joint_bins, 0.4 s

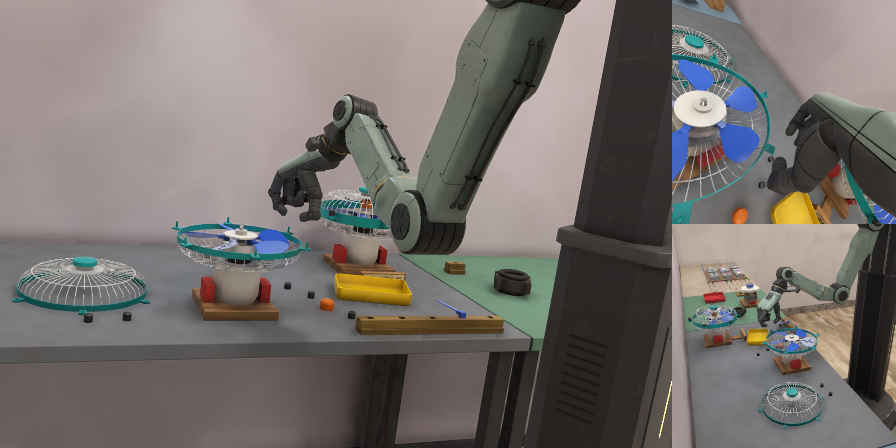R joints 26 18 102 13 -86 -20, 632 -199 172, 0 -1 -100, 100 -6 0, 27, tips 22 23 130, 22 87 131, 8 53 90, -14 49 80. Torso joints 721. Base. Camera -369 885 466, 62 -76 -20, -75 -65 12

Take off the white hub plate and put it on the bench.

113 140 131 132 113 127 53 129 127 129 128 126 129 128 128 128 128 128 128 128 128 128 128
